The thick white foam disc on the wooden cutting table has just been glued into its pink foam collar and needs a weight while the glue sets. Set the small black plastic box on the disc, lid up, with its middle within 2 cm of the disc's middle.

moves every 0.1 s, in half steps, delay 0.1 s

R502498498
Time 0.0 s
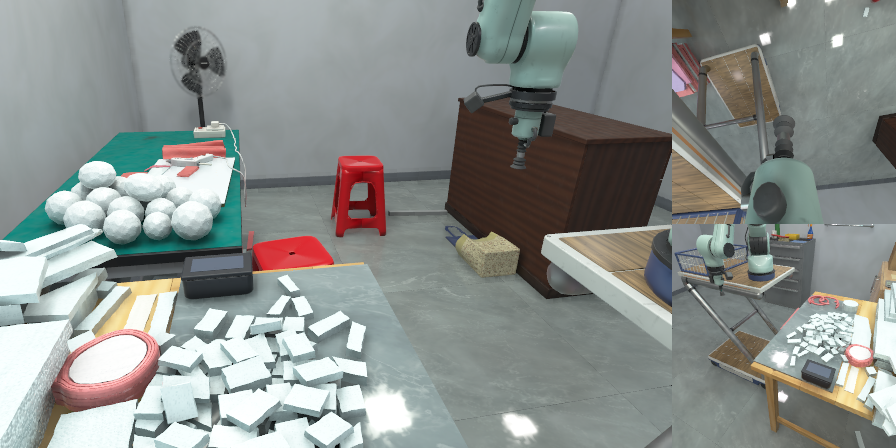C525 R579555429500600500480500598040e570425381

R490500497
R470502496
R442506496
R418508494
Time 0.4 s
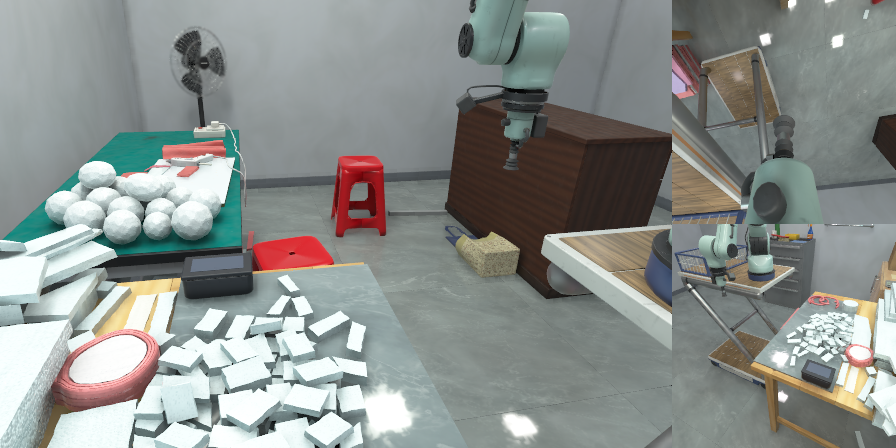C525 R575555428500600500481500598040e568426381

R404510493
R400512493
R400512493
R400512495
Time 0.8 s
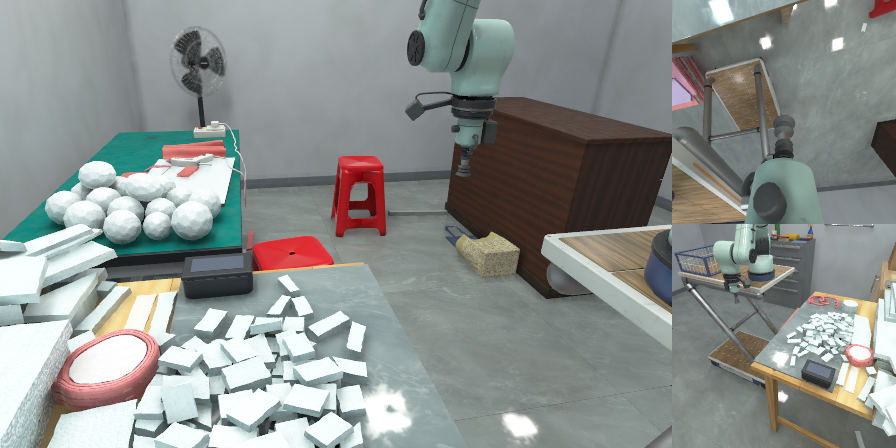C525 R553558427500600500481500598040e557429377

R400514495
R400516493
R400514493e443532480
R400514493
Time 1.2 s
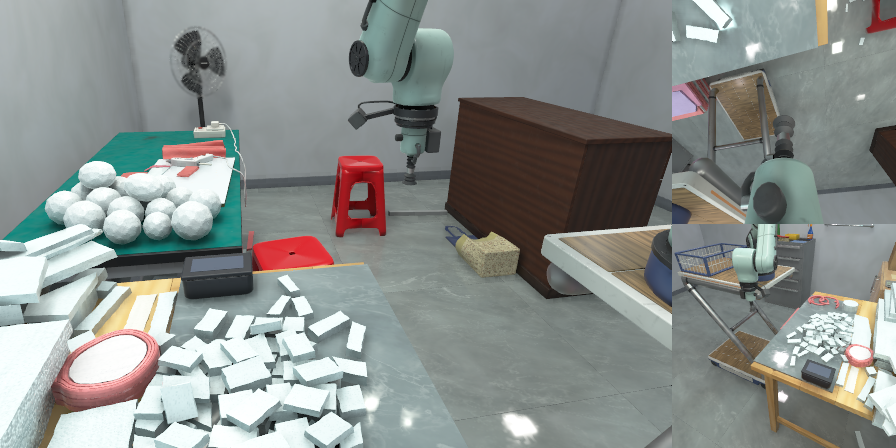C525 R531562425501600500480500598040e545435374

R400516493
R400518493
R400518493
R402520493
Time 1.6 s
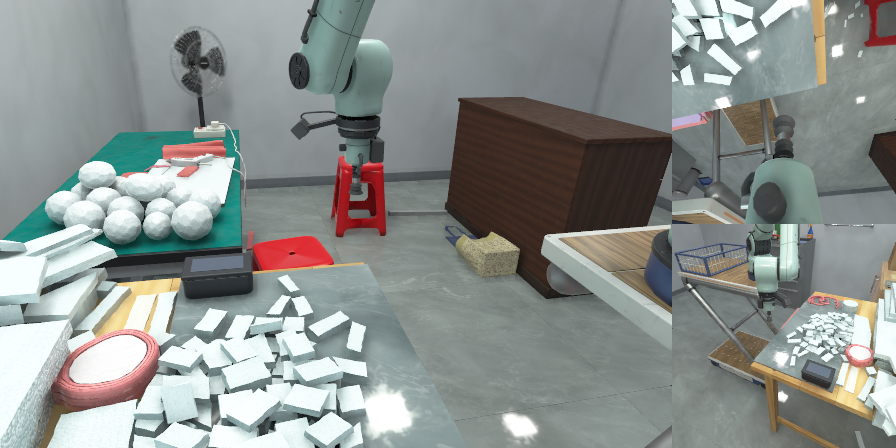C525 R508566423501600500480500598040e533443369

R402522493
R402522495
R402524493e453558489
R404526493
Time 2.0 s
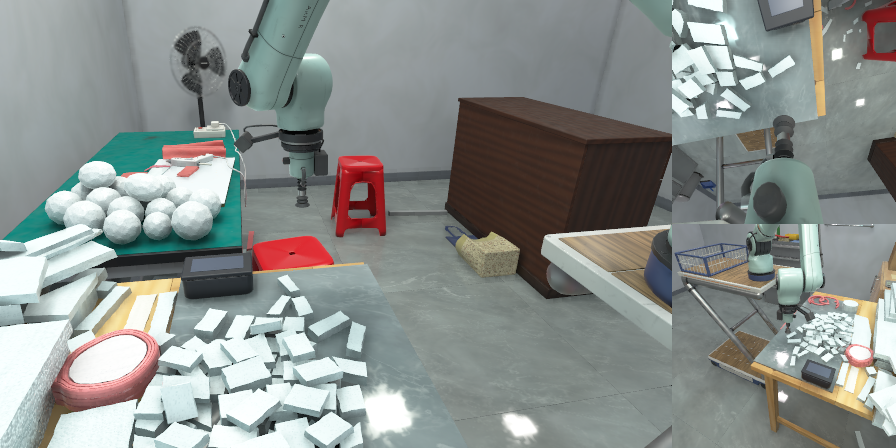C525 R486571422501600500480500598040e523454367

R404530493
R406532495
R410538494
R416544494
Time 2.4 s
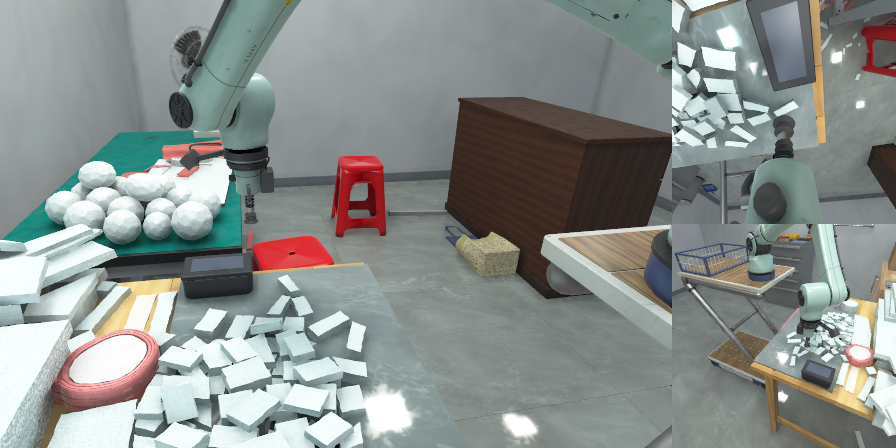C525 R464579420501600500481500598040e513469366

R432546495
R454546497
R476534498
R492518497
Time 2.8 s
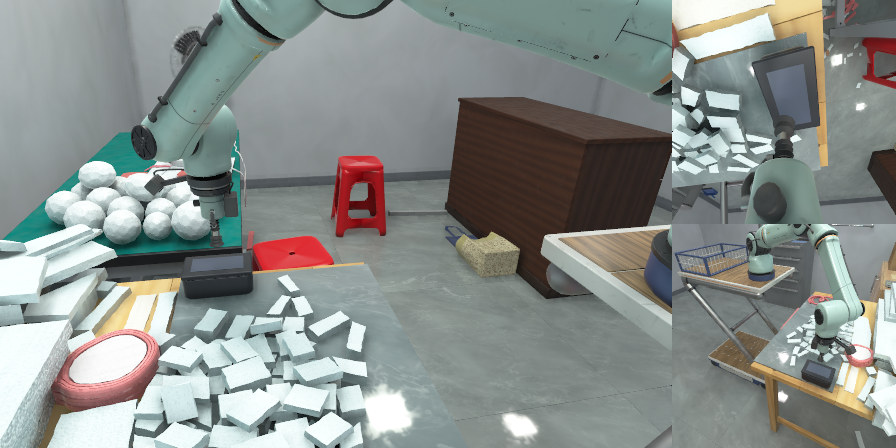C525 R451589420501600500481501598040e507485367

R500506498
hold
hold
hold
hold
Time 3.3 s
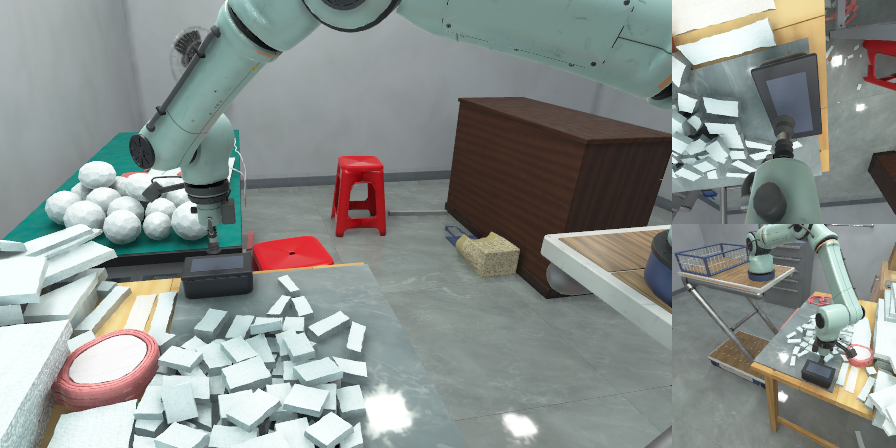C525 R450591419500600500481500598040e506488368

hold
R504494498
R504492498
hold
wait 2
